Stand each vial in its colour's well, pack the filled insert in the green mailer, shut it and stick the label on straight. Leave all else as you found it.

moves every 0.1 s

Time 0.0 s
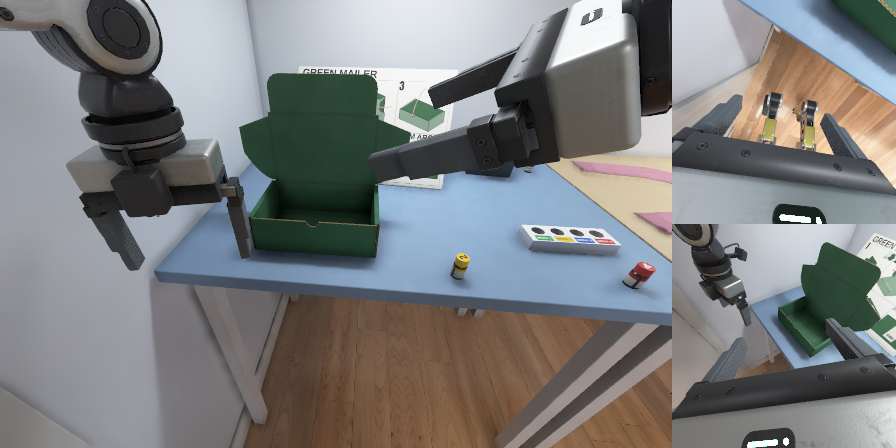C535 R515517311433546558553475581110e611533290 L458554310500600500599500517110e425469254 E491536

hold
E490500
E465499
E434499
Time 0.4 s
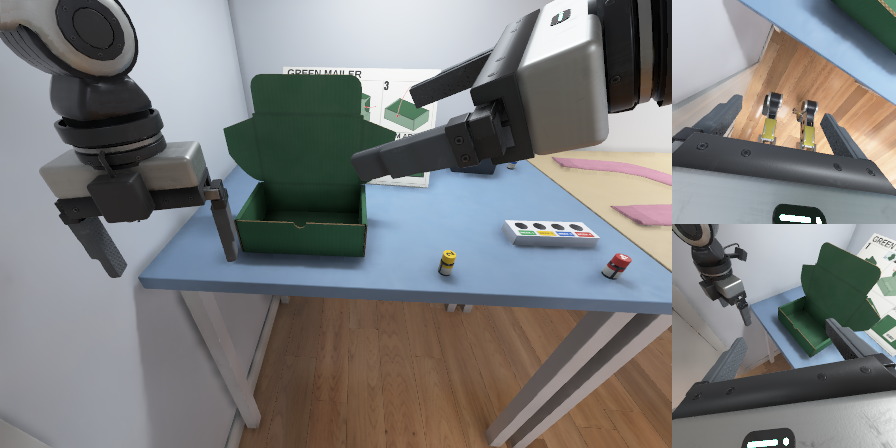C535 R509517312429546553547475585110e606533299 L452554307500600500597500524110e424469248 E486535

E412498
E410498
E431498
hold
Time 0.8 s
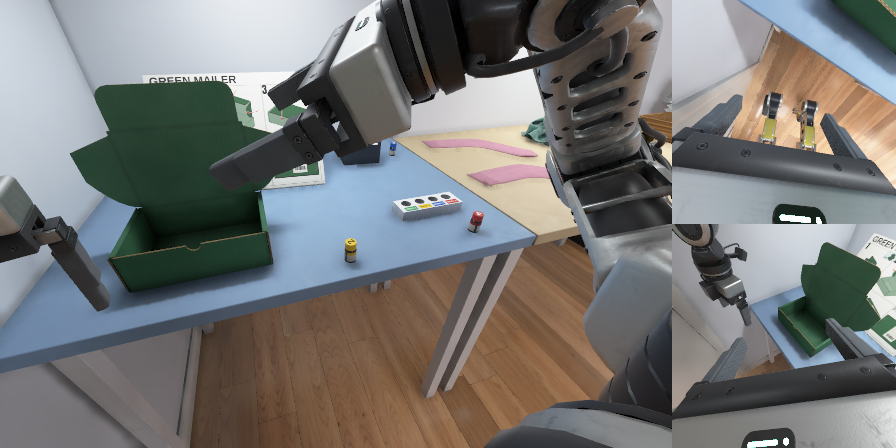C535 R480517310415546525515475596110e575533331 L428555285500600500583500556110e422469220 E466535

hold
hold
hold
hold
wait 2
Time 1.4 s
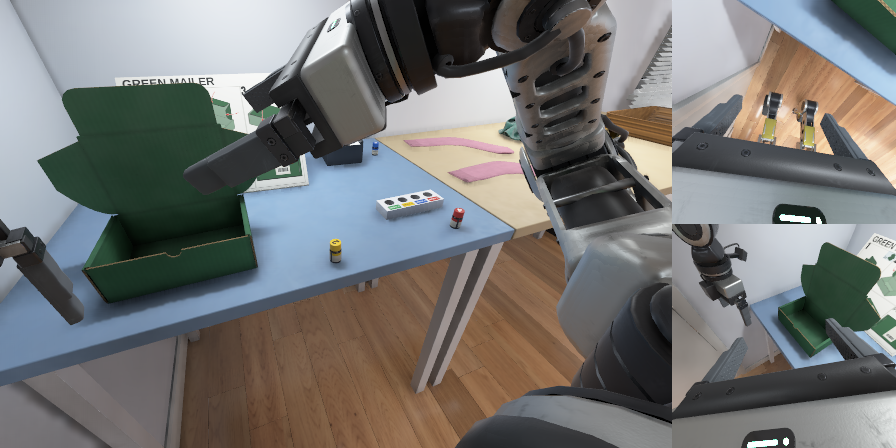C535 R477517309414546522511475596110e572533333 L426555283500600500581500559110e422469218 E464535

R510513515495505496460
R519527529490509493460
R523532535488511492460
R522532534488511492472
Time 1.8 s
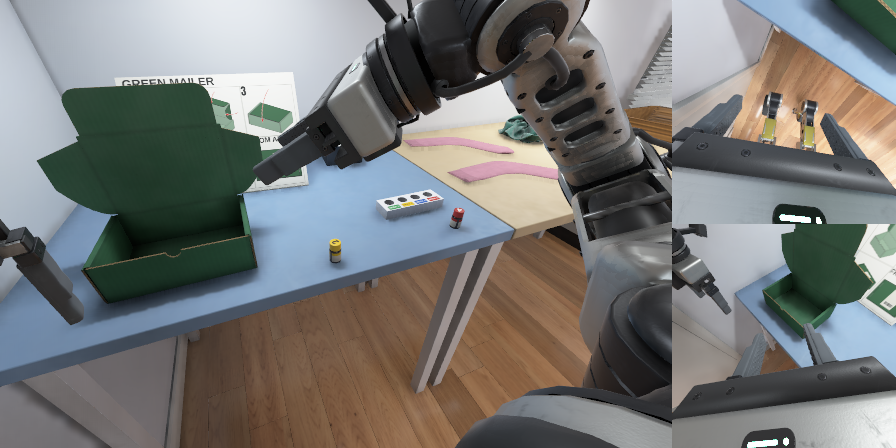C535 R485528321422557525522488597042e583536328 L426555283500600500581500559110e422469217 E464535

R521534532489511491500
R520536531490511491500
R518540530492510492500
R516542530494508493500
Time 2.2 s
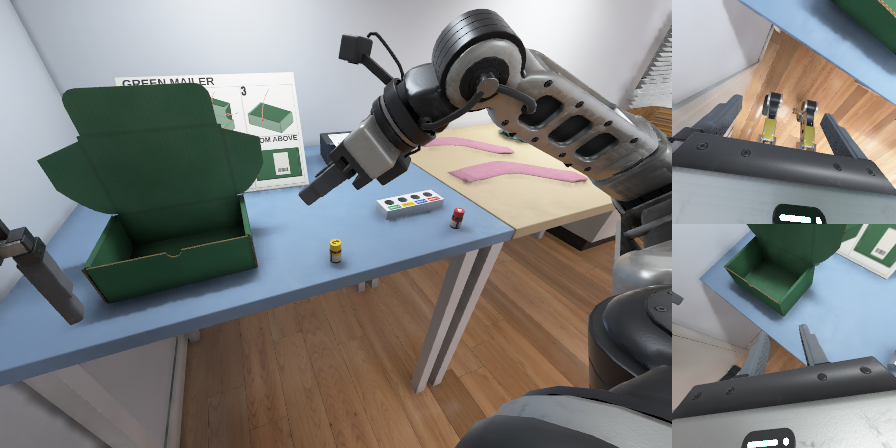C535 R493545335434570527536497593042e594536319 L426555283500600500581500559110e422469217 E464535

R515544528495507493500
R514545526495506493500
R511547522496506493500
R509545518497505494500
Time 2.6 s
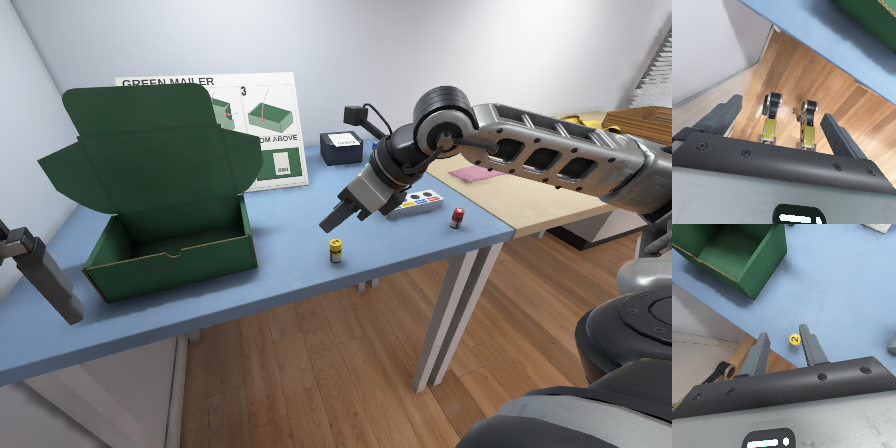C535 R498565345444578528544500590042e598535315 L426555283500600500581500559110e422469217 E464535

R505528510498503497500
R502509504
hold
R500499500
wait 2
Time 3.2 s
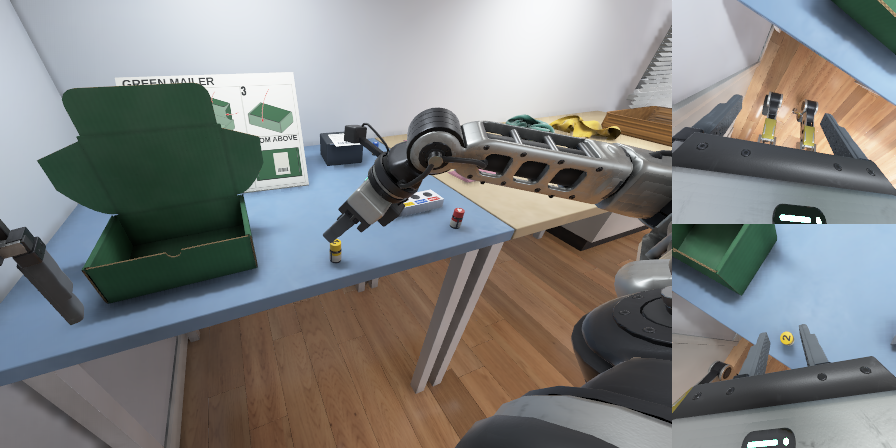C535 R499570347446579528545500589042e598536315 L426555283500600500581500559110e422469218 E464535

R498511501
R497523501
R498526501
R499521500
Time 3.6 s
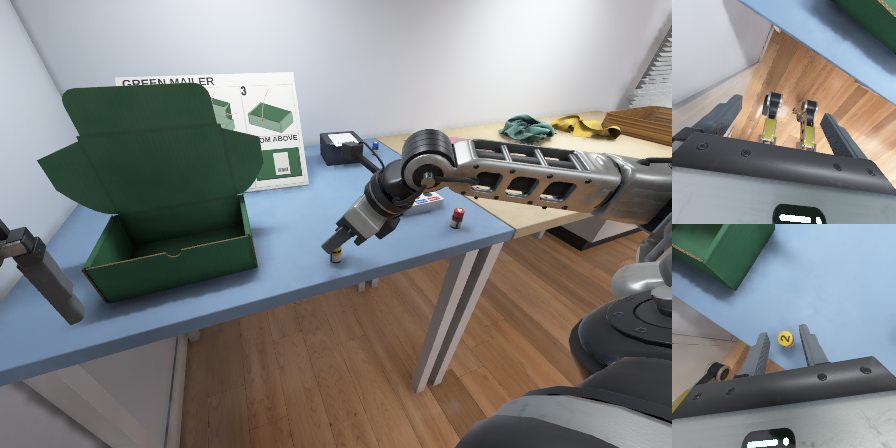C535 R498577348446579527545500589042e598537315 L426555283500600500581500559110e422469217 E464535

R500512500
R500504500
hold
R501500500500500500473
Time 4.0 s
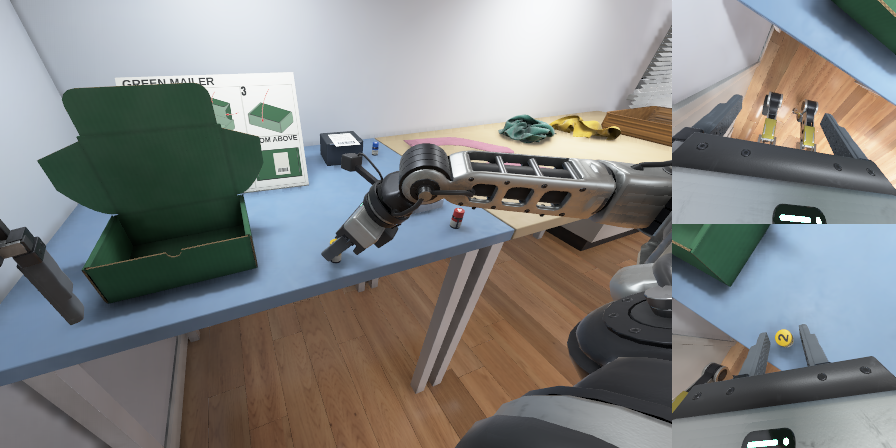C535 R498580348446579528545500589042e598538315 L426555283500600500581500559110e422469218 E464535

hold
hold
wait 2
R499500500500500500492
hold
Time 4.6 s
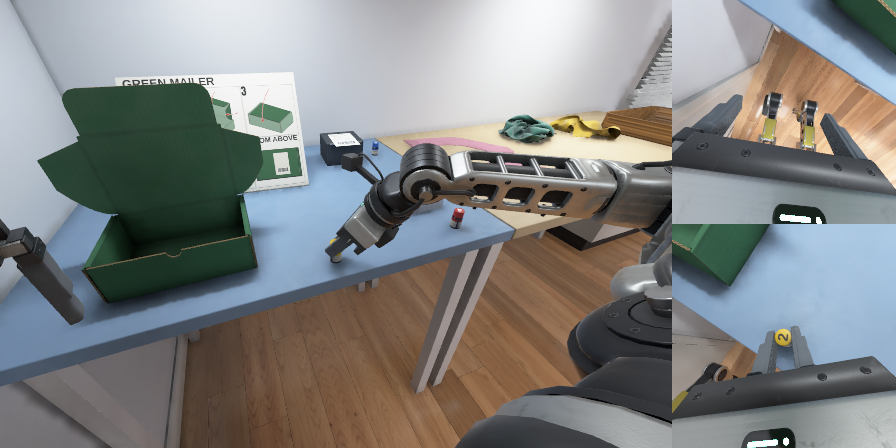C535 R499580348446579528545500589021e598538315 L426555283500600500581500559110e422469218 E464535

R500500500
hold
R501496500
R502477502
R505460507500501500500
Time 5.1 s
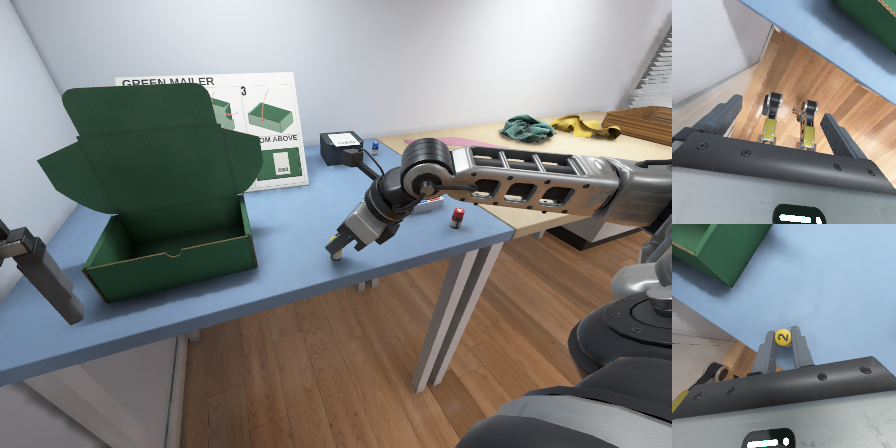C535 R499576348446579528545500589021e598537315 L426555283500600500581500559110e422469217 E464535

R515466518500507500500
R525481530500514500500
R532491538500518500500
R534496542500519500500
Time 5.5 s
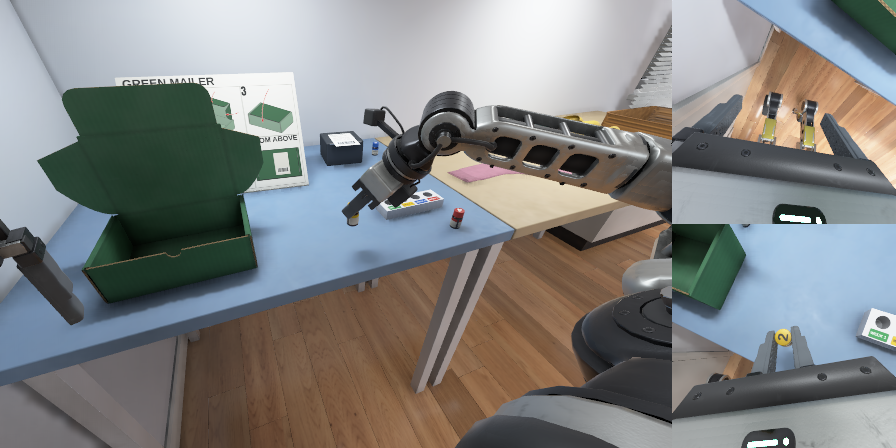C535 R508566360451579537560500580021e601533312 L426555283500600500581500559110e422469218 E464535

R536498543500519500500
R537498543500520500500
R536498542501520500500
R536498542501519499500
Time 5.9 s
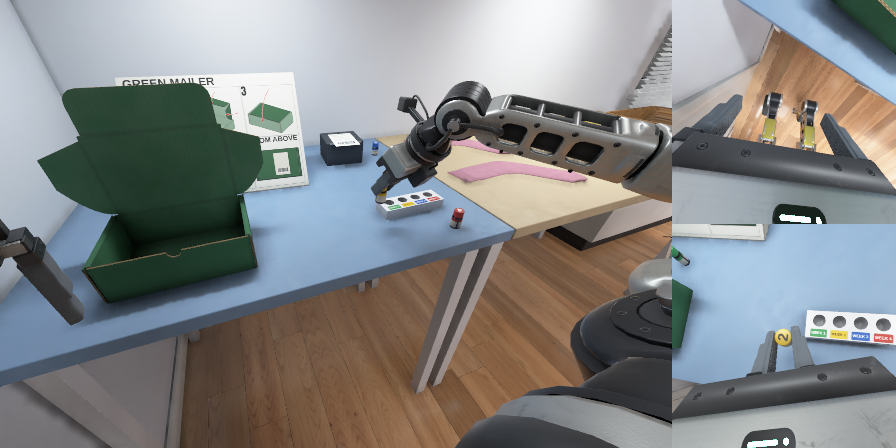C535 R522565376462579548579501562021e602531310 L426555283500600500581500559110e422469218 E464535

R536499541500519499500
R533503537500518500500
R522515525501512500500
R511525513501505500500
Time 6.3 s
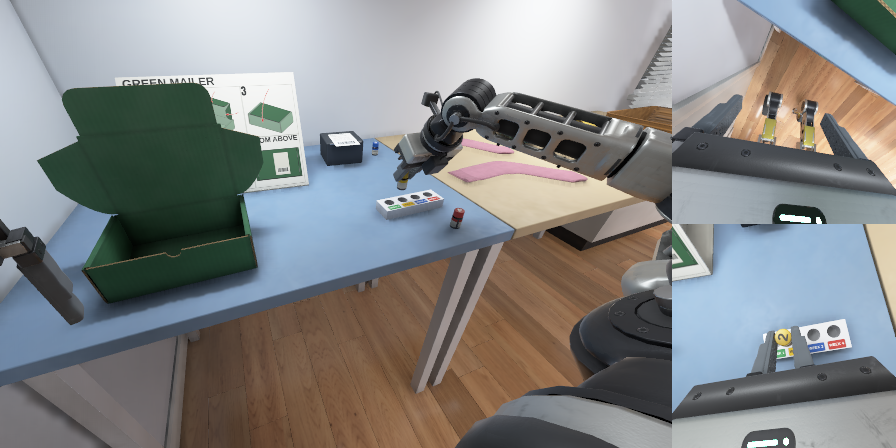C535 R537567394477579556593500537021e601533312 L426555283500600500581500559110e422469217 E464535

R504519505
R501506501
hold
hold
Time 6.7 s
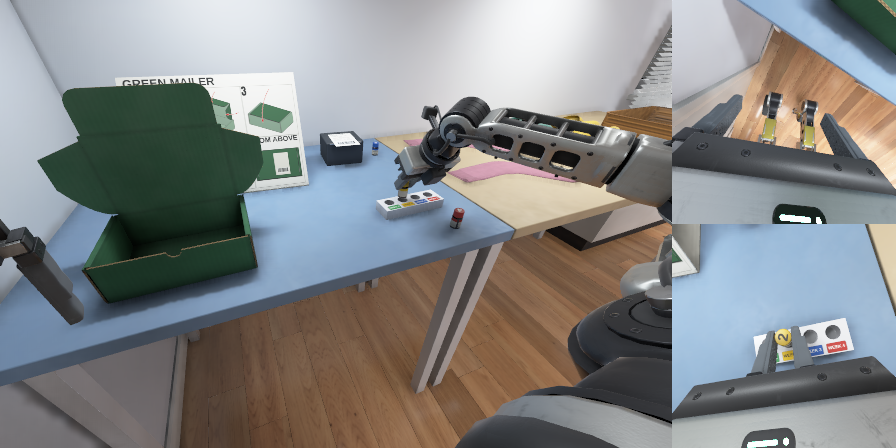C535 R539572395478579557593500536021e601533312 L426555283500600500581500559110e422469218 E464535

R501503500
R501506500
R501508500
R501509500
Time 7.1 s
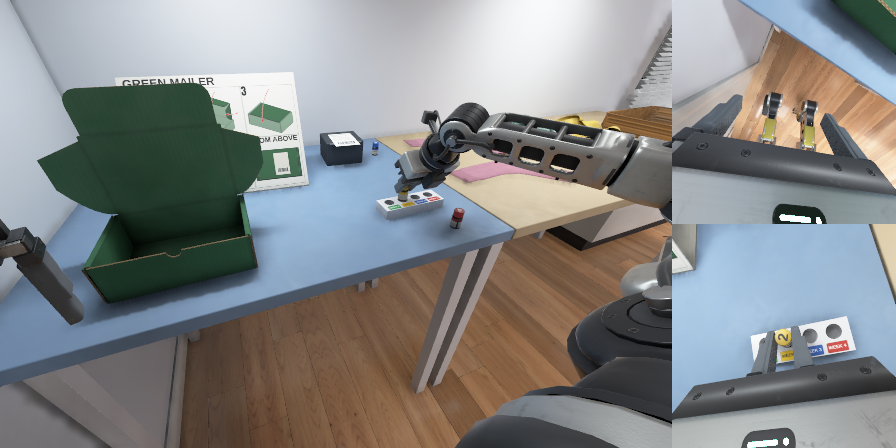C535 R539575395478579557593500537021e601533312 L426555283500600500581500559110e422469218 E464535

R500512500
R500514499
R500510499
hold
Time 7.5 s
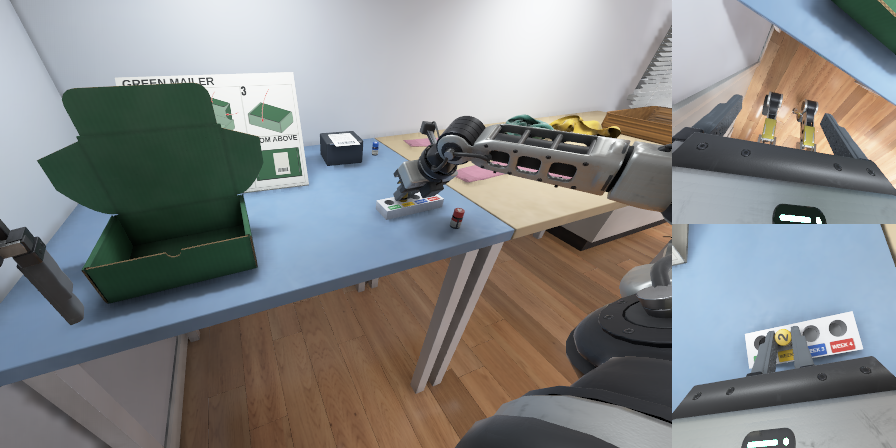C535 R539579395477579557593500537021e601533312 L426555283500600500581500559110e422469218 E464535

R500500500
hold
R500500500500500500510
R500500500500500500507
R500497500
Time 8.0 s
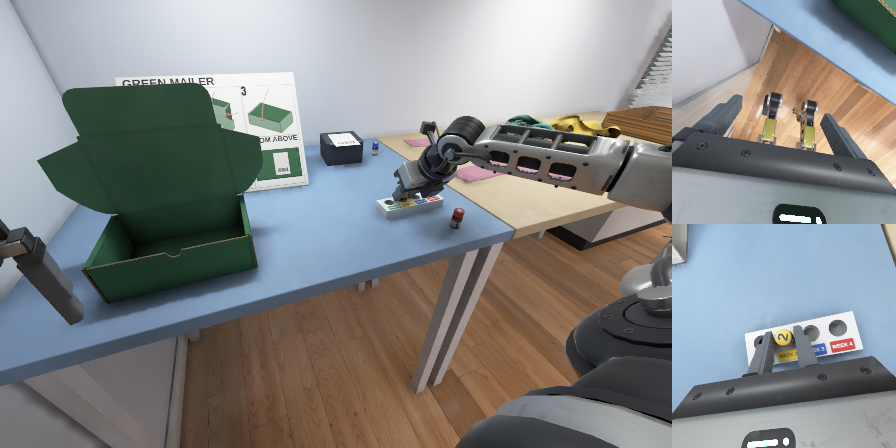C535 R539579395478579557593500537028e601533312 L426555283500600500581500559110e422469218 E464535

R501482499
R506468496500502500514
R519471485500508500500e513483483
R533483474501514500500e519472469
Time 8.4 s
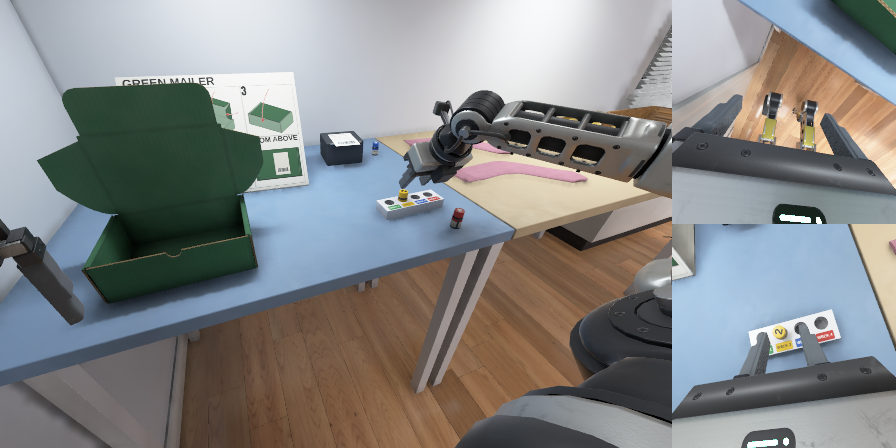C535 R545568390482579559596500529042e604529308 L426555283500600500581500559110e423469217 E464535

R541492468501516500500
R541496466501516500500
R537503469501515500500
R531509475501512500500
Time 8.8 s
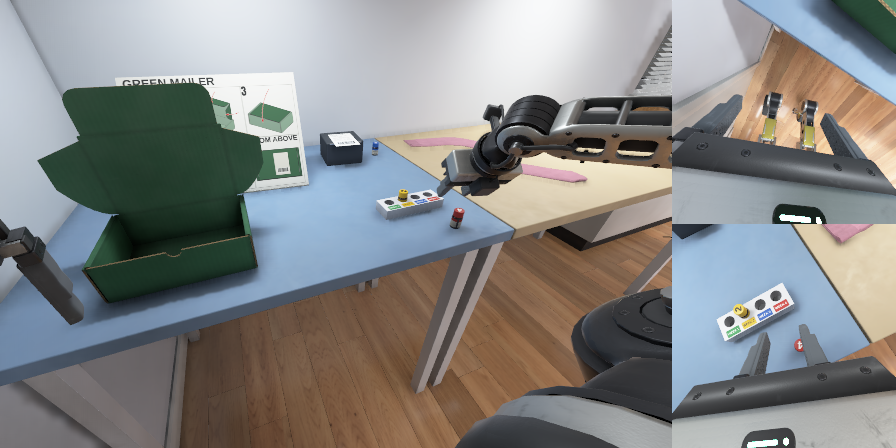C534 R562568377496577563600500506042e611515291 L426554283500600500581500559110e422469218 E464535

R518508486500507500500
hold
hold
R500500500
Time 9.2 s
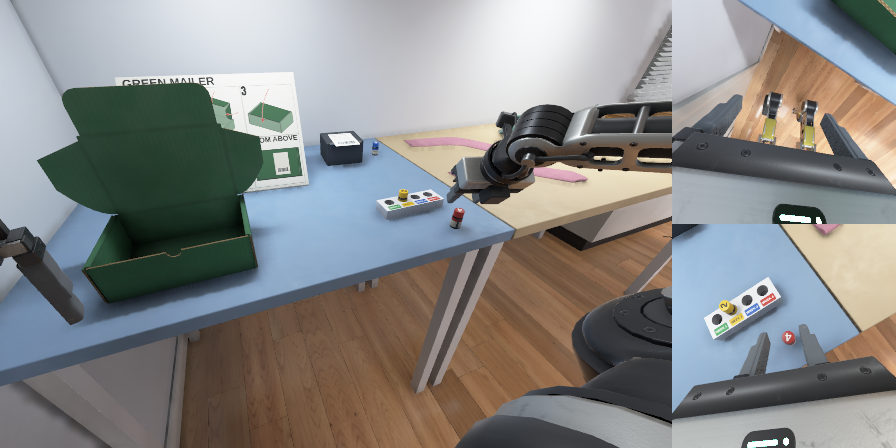C535 R565569374499577563600500502042e612512286 L426555283500600500581500559110e422469217 E464535

R501502500
R501511503
R501521505
R501525504
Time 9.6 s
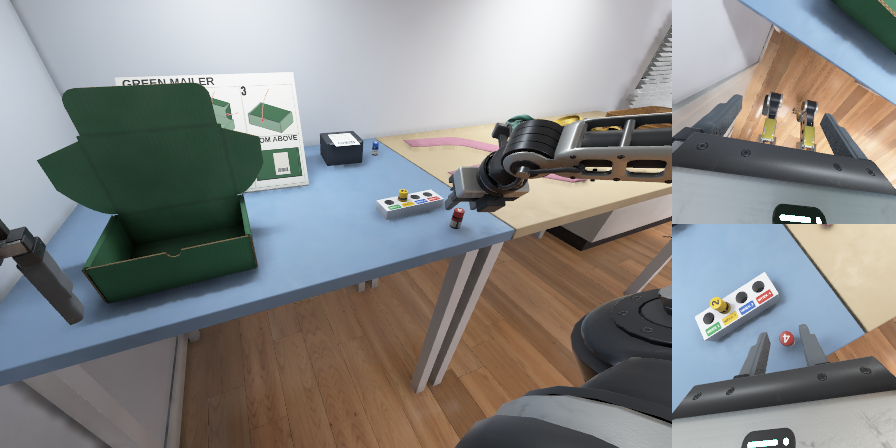C535 R565576376499578563600500502042e611513288 L426554283500600500581500559110e422469217 E464535

R501522501
R500512500
hold
hold
R500500500500500500474
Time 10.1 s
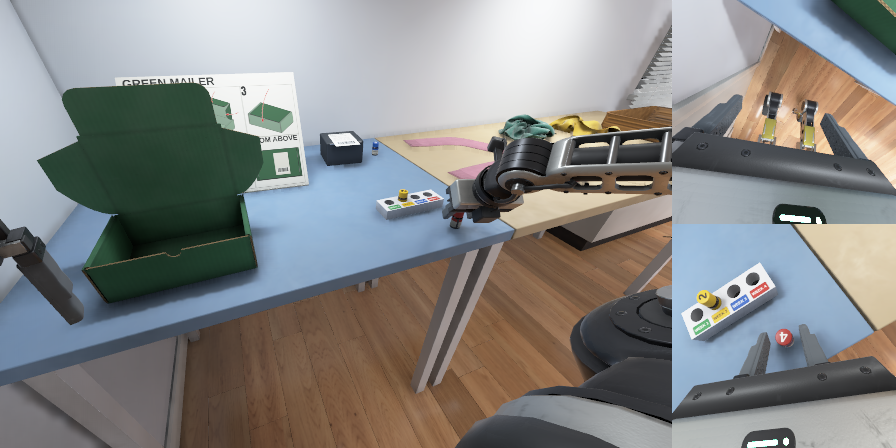C535 R565580376499578563600500502042e611515290 L426554283500600500581500559110e422469217 E464535

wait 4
R500500500500500500491
hold
hold
R499477503
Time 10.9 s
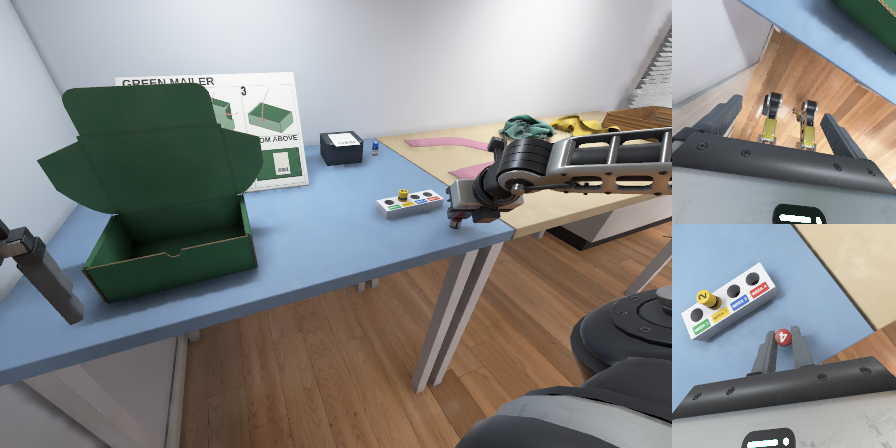C535 R565580376499578563600500502021e611515290 L426554283500600500581500559110e422469218 E464535

R497457508
R492462523500498500500
R486479541500495500500
R483491551500495500500
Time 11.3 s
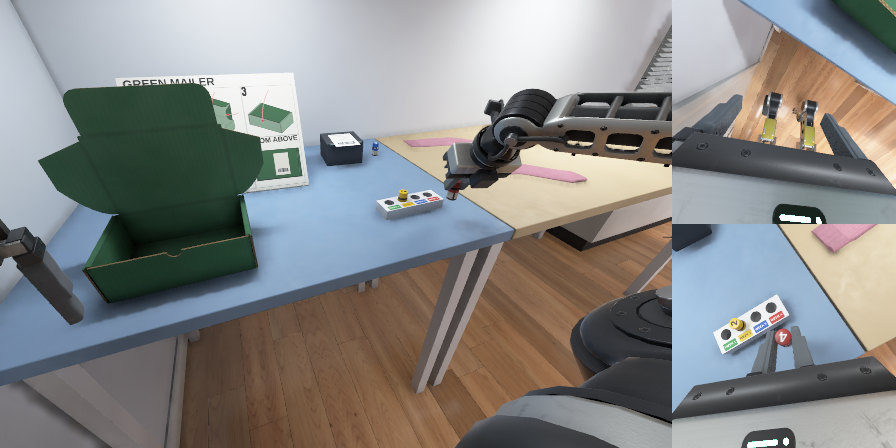C534 R562566386497578563600500506021e609518296 L426554283500600500581500559110e423469218 E464535

R483498549501495500500
R487512534501497500500
R493524519
R498519508501499500500
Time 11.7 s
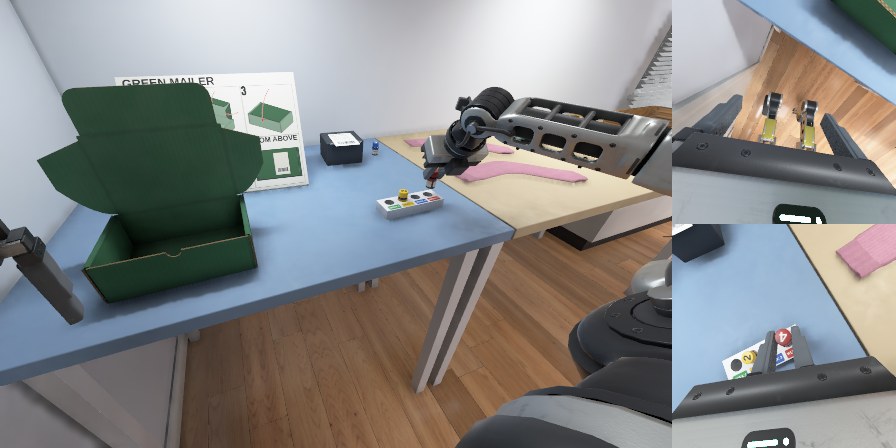C535 R556570401494578563599500510021e603530309 L426555283500600500581500559110e423469217 E464535

R500507502
hold
hold
R500503499
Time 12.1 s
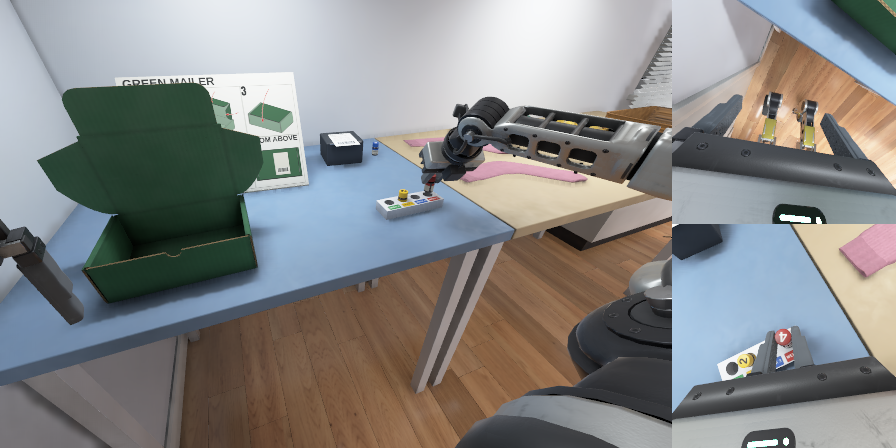C535 R556572402493577563599500511021e603530309 L426554283500600500581500559110e423469217 E464535

R499506499
R499508500
R500510500
R500513500
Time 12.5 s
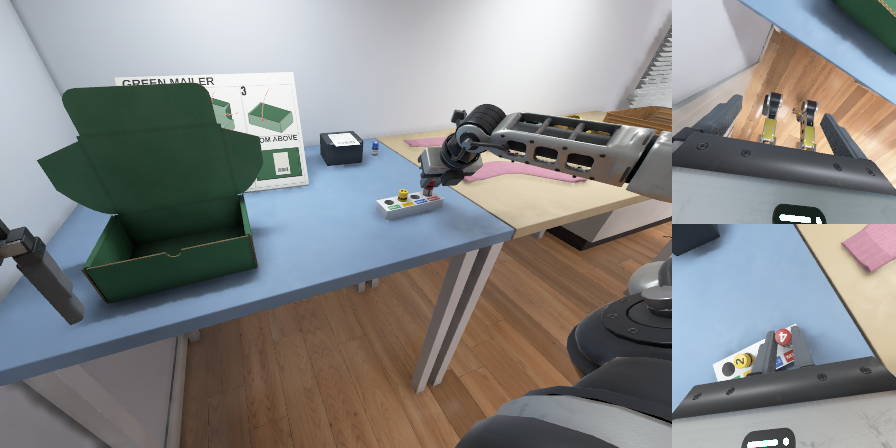C535 R556575402493577563599500511021e603530309 L426554283500600500581500559110e422469217 E464535

R500514500
R500510500
hold
hold
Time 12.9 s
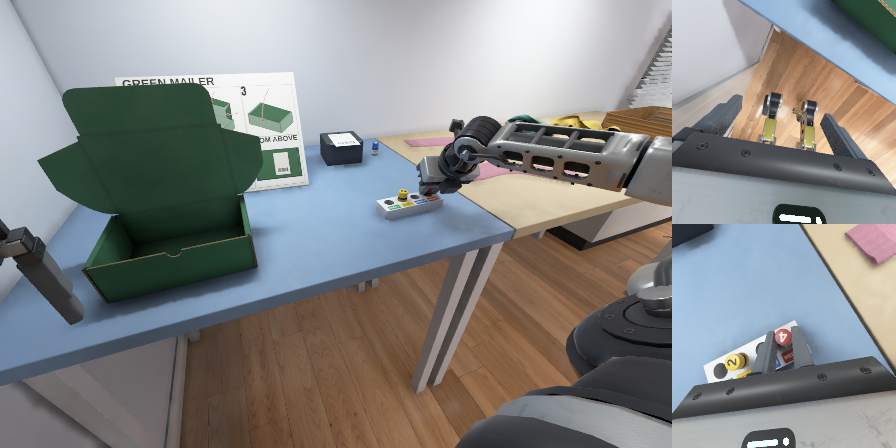C535 R556579402493577563599500511021e603530309 L426555283500600500581500559110e422469218 E464535

R500501500500500500510
R500501500500500500506
hold
hold
R500498500
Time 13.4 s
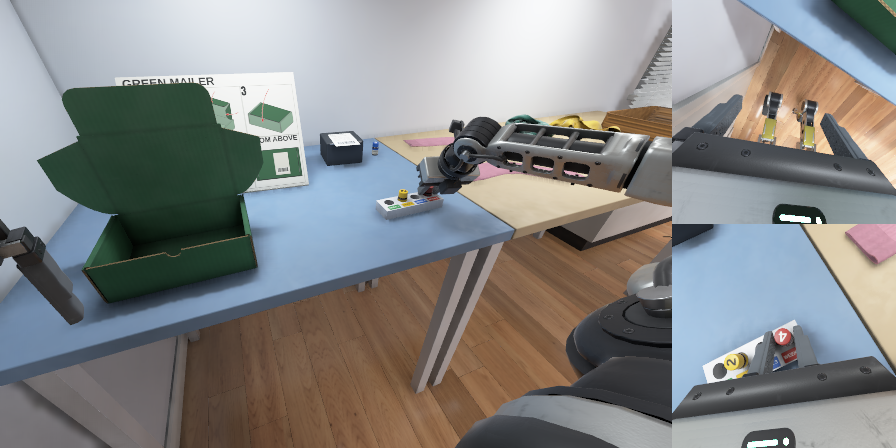C535 R556579402493577563599500511027e603530309 L426554283500600500581500559110e422469218 E464535

R500489500
R500480500
R500476500
R500477500
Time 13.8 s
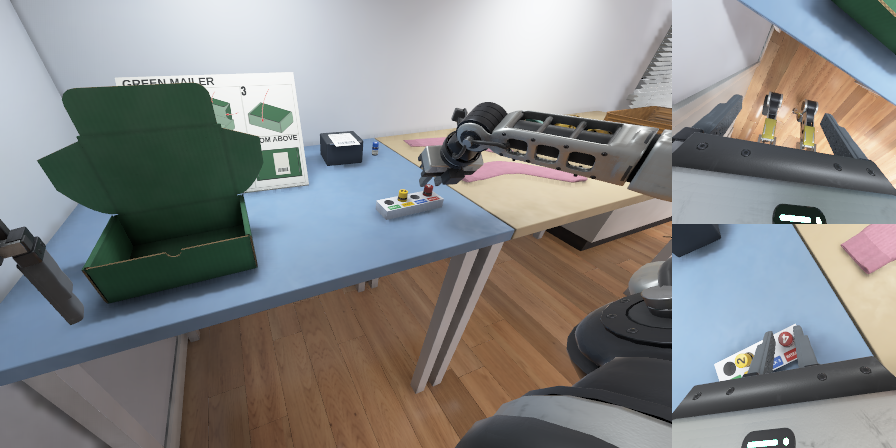C535 R556572402493577563599500511027e603530309 L426554283500600500581500559110e422469218 E464535

R500486500
hold
hold
hold
R500500500 B500500496
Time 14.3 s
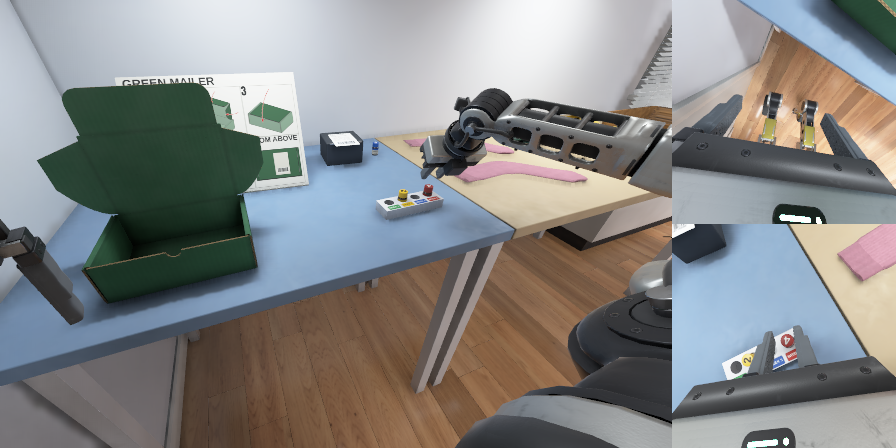C535 R556569401493577563599500511027e603530309 L426554283500600500581500559110e422469218 E464535

B500500490
B500500482
B500500475
R501500500 B500500467
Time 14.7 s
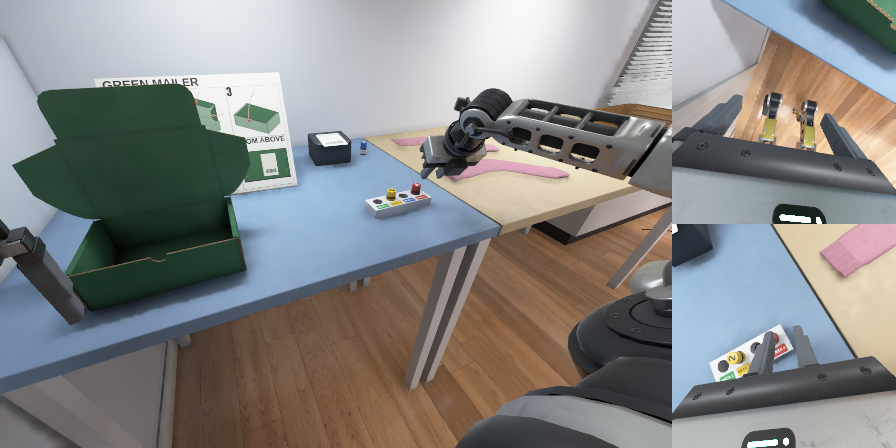C535 R556569401493577563599500511027e603530309 L426555283500600500581500559110e423469218 E464535

B500500461
R501500500 L501500501 B500500454
R501500500 B500500448
B500500443
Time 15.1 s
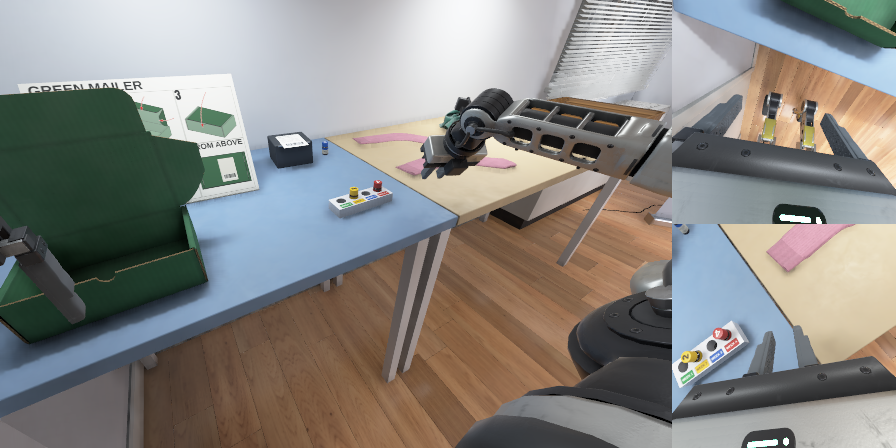C535 R556569401493577563599500511027e603530309 L427555283500600500581500559110e423469218 E464535

R501500499 B500500438
R501500499500501500500 B500500433
B500500428
B500500425
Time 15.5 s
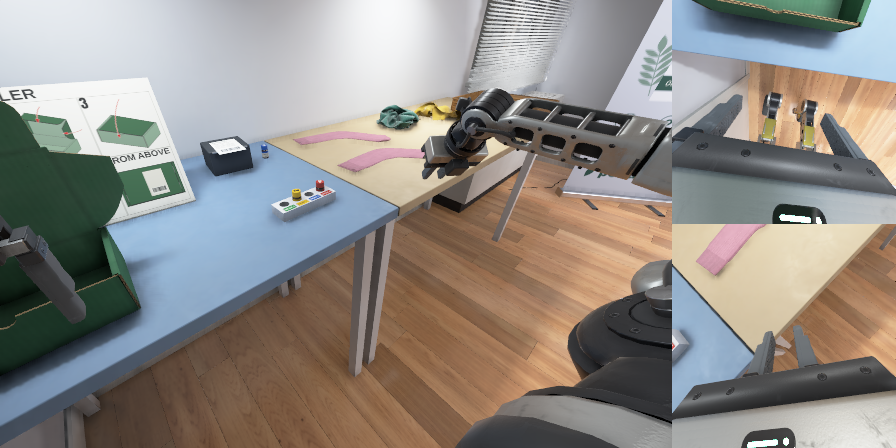C535 R557569401493577563599500510027e603529309 L427555283500600500581500559110e423469218 E464535

B500500422
B500500420
B500500418
B500500417
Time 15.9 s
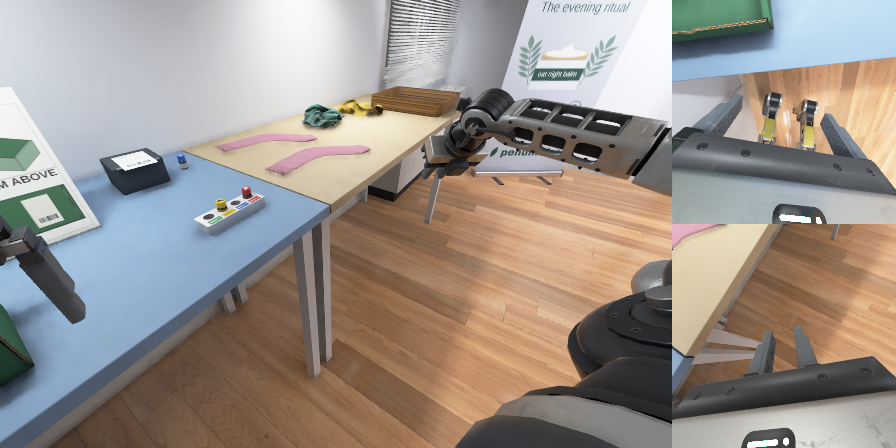C535 R557569401493577563599500510027e603529309 L427555283500600500581500559110e423469218 E464535

B500500417
B500500417
B500500418
B500500420
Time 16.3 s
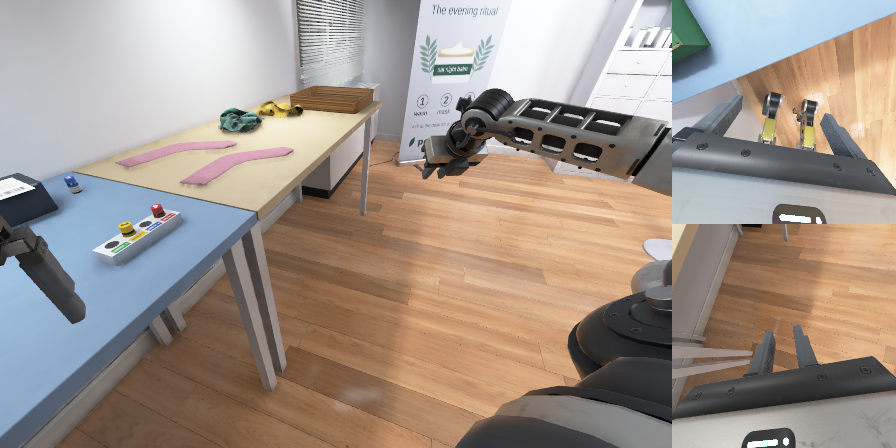C535 R557569401493577563599500510027e603529309 L427555283500600500581500559110e423469218 E464535

B500500422
B500500425
B500500428
B500500433
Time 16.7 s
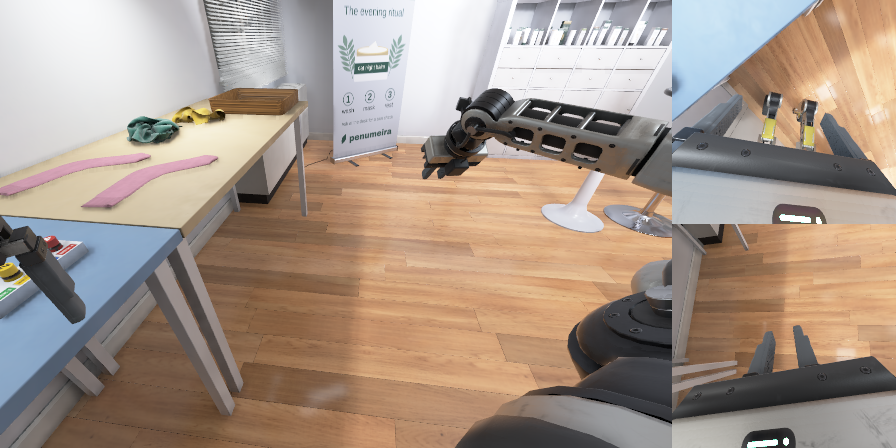C535 R557569401493577563599500510027e603529309 L427555283500600500581500559110e423469218 E464535

B500500438
B500500443
B500500448
R499500500 B500500454
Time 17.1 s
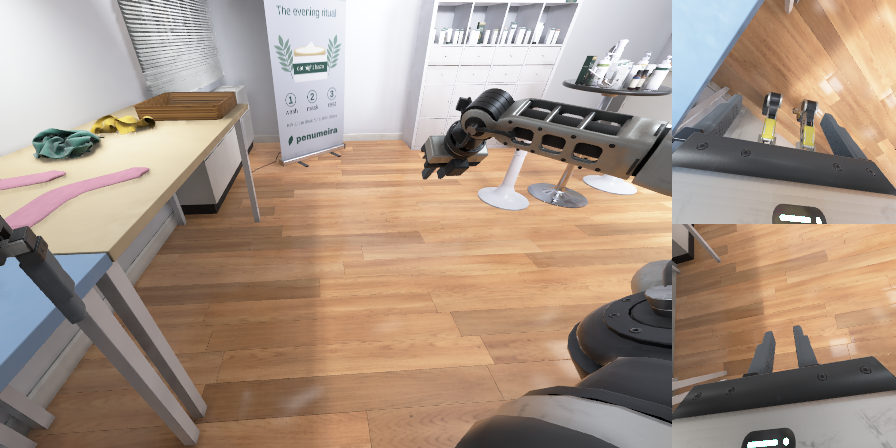C535 R557569401493577563599500510027e603529309 L427555283500600500581500559110e423469218 E464535

B500500461
B500500468
B500500475
R499500501 B500500482
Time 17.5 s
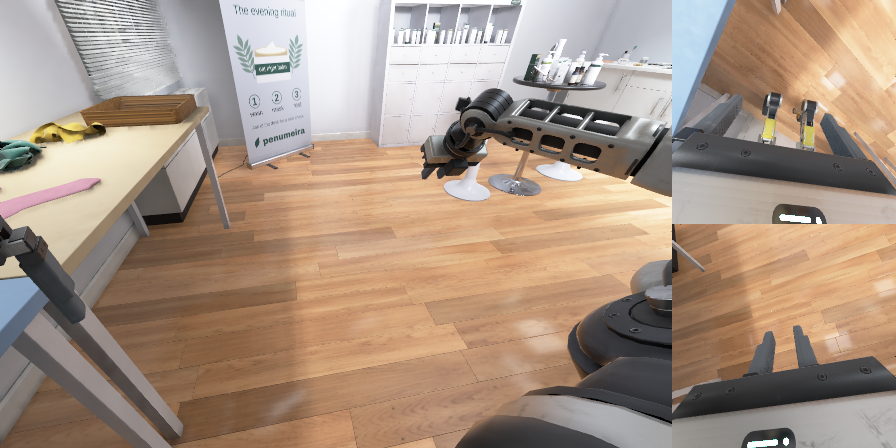C535 R556569401493577563599500510027e604529308 L427555283500600500581500559110e423469218 E464535

R498500501 L499500499 B500500490
B501500496
B509500500
R500500500 B521500501
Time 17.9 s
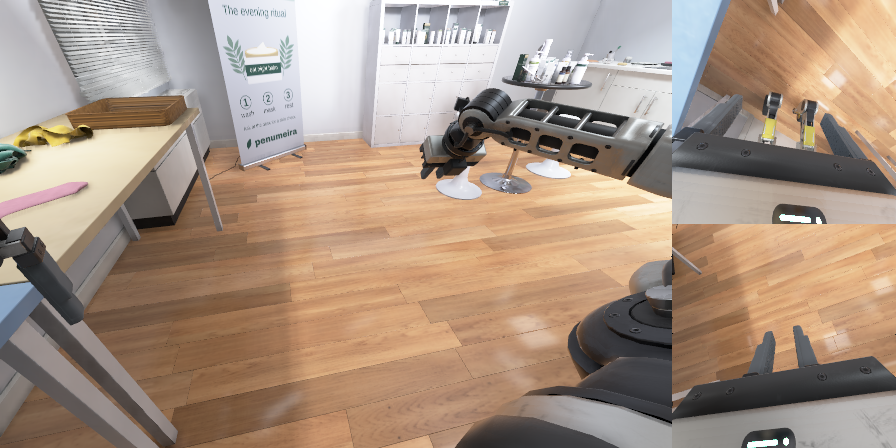C534 R556568402493577563599500510027e603530310 L426554283500600500581500559110e422469218 E464535

R499501501499499500500 B535500500
B546500500
B554500500
B559500500
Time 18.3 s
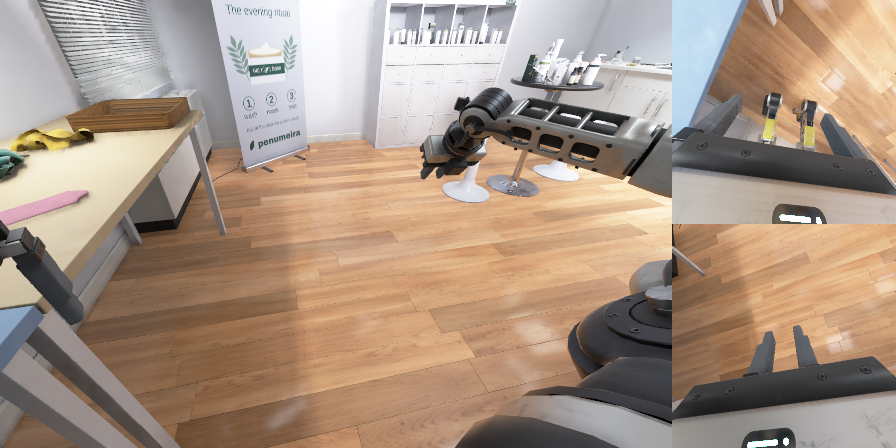C534 R556569401493578563599501511027e603530309 L426554283500600500581500559110e422469218 E464535

B562500500
B561500501
B557500501
B551500500
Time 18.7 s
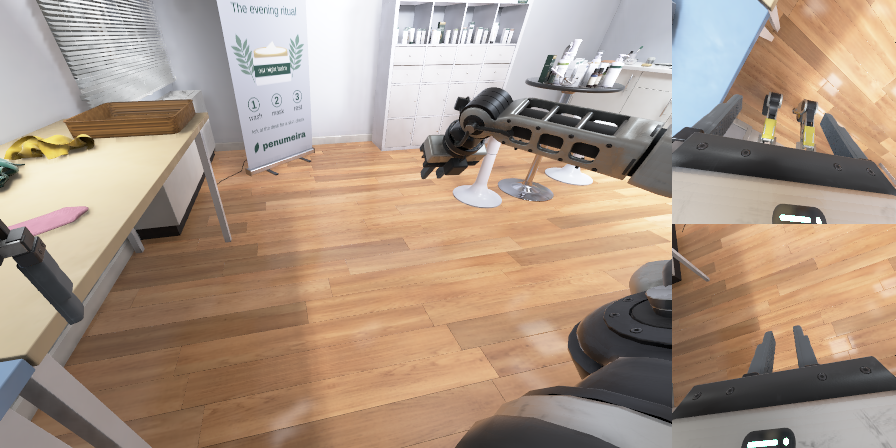C535 R556569401493578563599500511027e603530309 L426555283500600500581500559110e423469217 E464535

B543500500
B531500500
B518500500
B506500501
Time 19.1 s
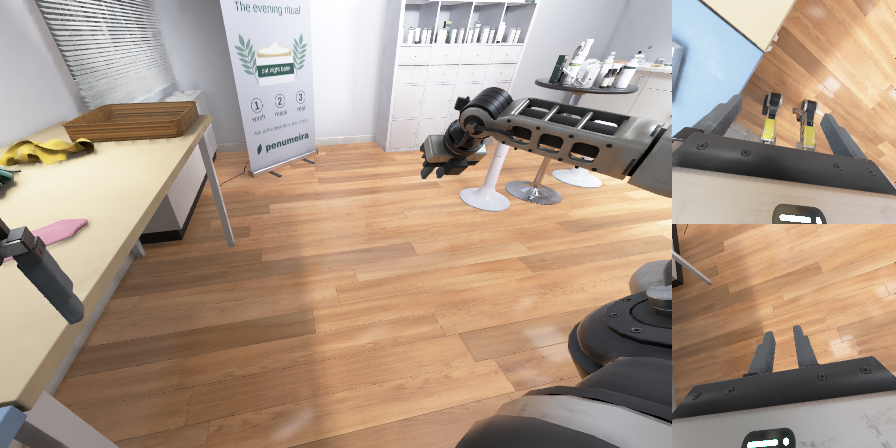C535 R556569401493578562599500511027e603530309 L426555283500600500581500559110e422469218 E464535

B500500505
B499500510
B500500517
B500500524
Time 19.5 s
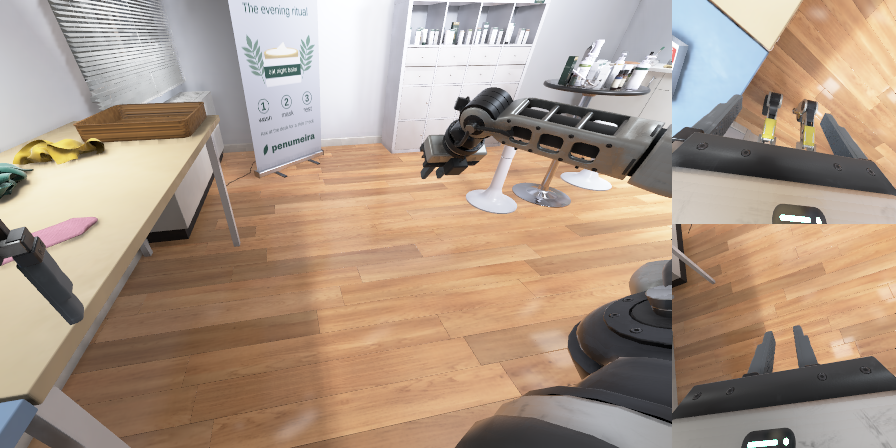C535 R556569401493578563599500511027e602530310 L426554283500600500581500559110e422469217 E464535

R499500500 B501500531
R499500500 B501500536
L499500500 B500500542
B500500548
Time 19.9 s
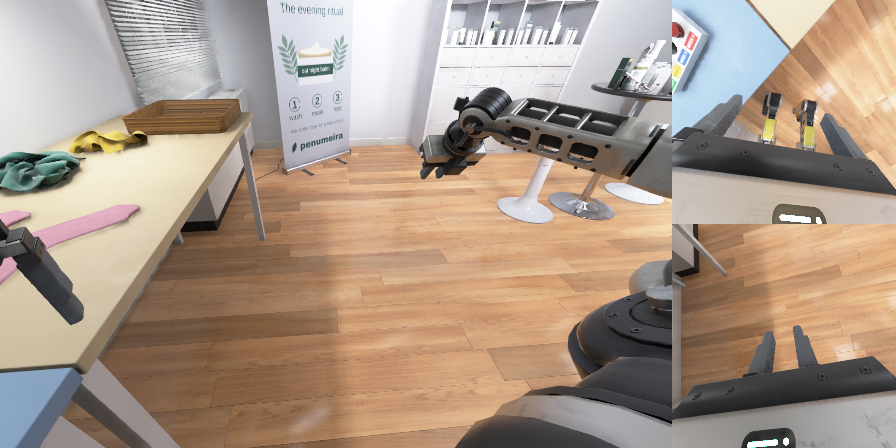C535 R556569401493578563599500511027e603530309 L426555283500600500581500559110e422469217 E464535

R499499500 B500500554
R499500501 B500500558
B500500563
L500500499 B500500567
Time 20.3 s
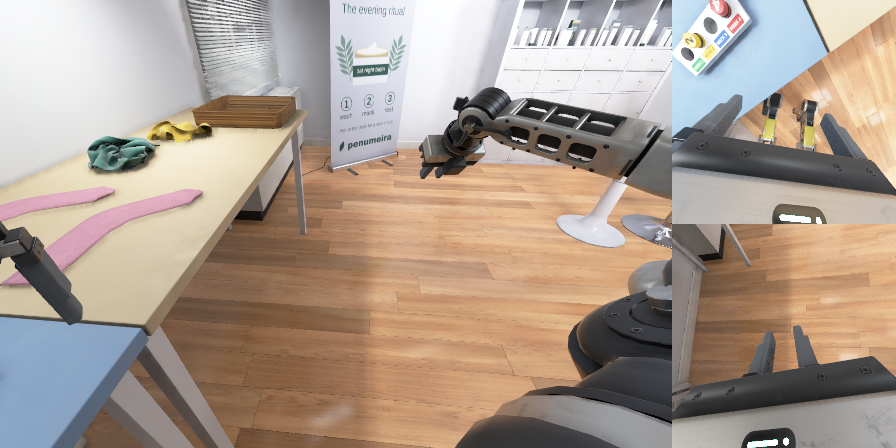C535 R555569402493578563599500511027e603530310 L426554283500600500581500559110e422469217 E464535

R499500500 B500500571
B500500574
B500500577
B500500580
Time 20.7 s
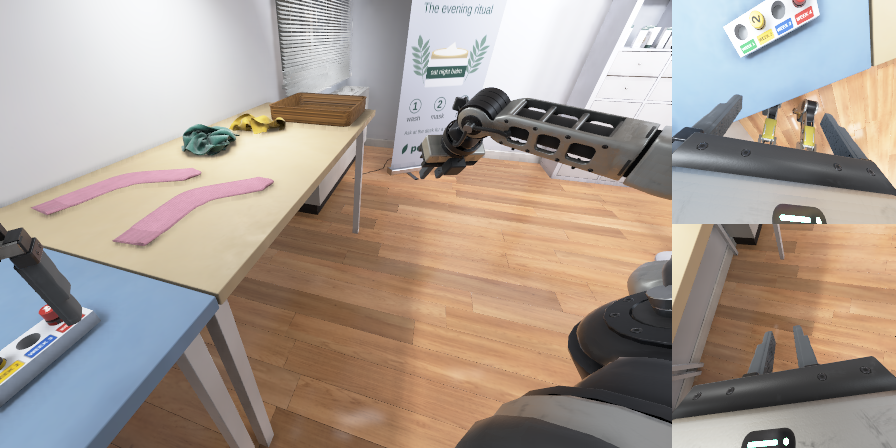C535 R555569402493578563599500511027e603531310 L426555283500600500581500559110e422469217 E464535

B500500582
B500500583
B500500584
B500500584
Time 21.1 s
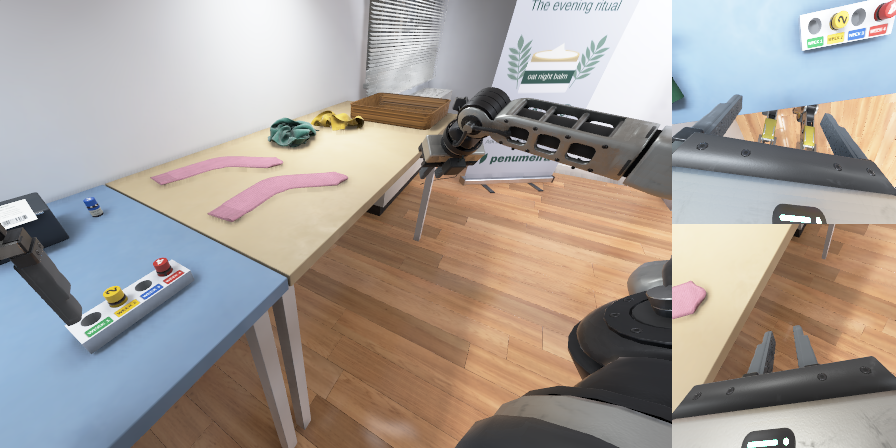C535 R555569402493578563599500511027e603531310 L426555283500600500581500559110e422469217 E464535

B500500584
B500500583
B500500582
B500500581
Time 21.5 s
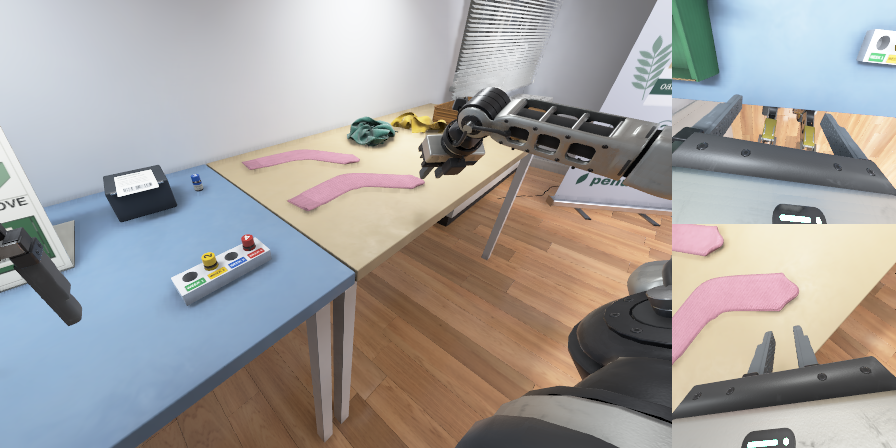C535 R555569402493578563599500511027e603531310 L426555283500600500581500559110e422469217 E464535

B500500578
B500500575
B500500572
B500500569
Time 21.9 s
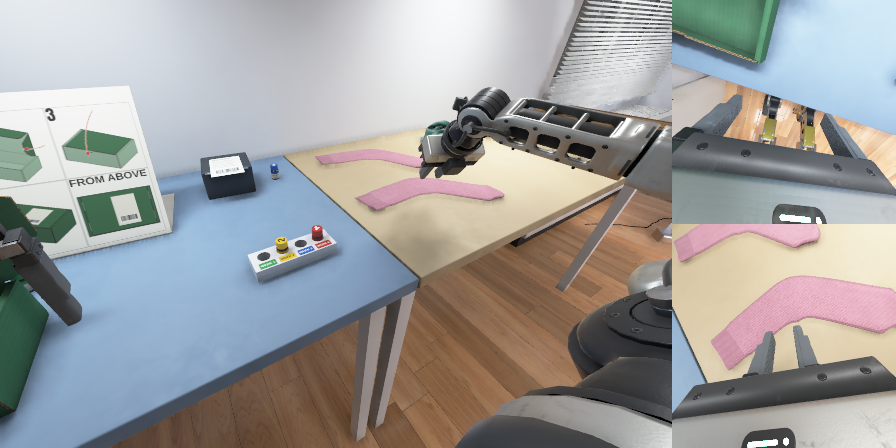C535 R555569402493578563599500511027e603531310 L426554283500600500581500559110e422469217 E464535

B500500564
B500500559
B500500555
R501500500 B500500550
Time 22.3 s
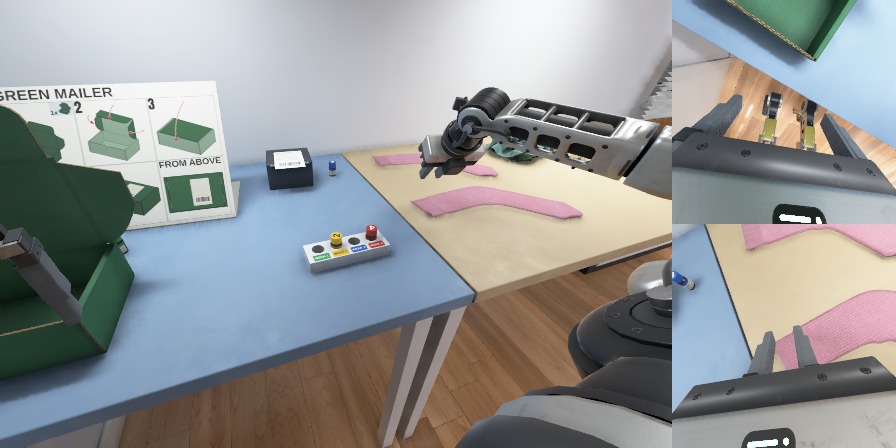C535 R555569402493578563599500511027e603531310 L426554283500600500581500559110e422469217 E464535

B500500544
B500500538
B500500532
B500500526
